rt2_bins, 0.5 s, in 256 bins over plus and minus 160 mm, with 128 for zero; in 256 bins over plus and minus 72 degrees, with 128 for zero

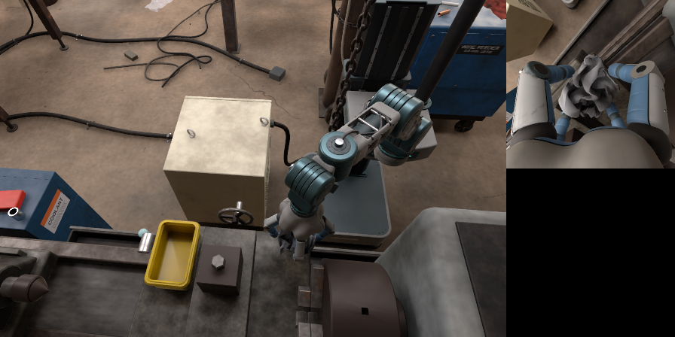R 573 -297 998, 0 0 -100, 100 1 0, 87, tips 0 -50 157, 53 0 157, 0 56 157, -57 0 158. Camera 889 -354 1773, -55 -8 -83, -10 99 -3

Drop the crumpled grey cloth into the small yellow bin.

0 95 167 170 132 132 119 142 128 128 128 128 128 128 128 128 128 128 128 128
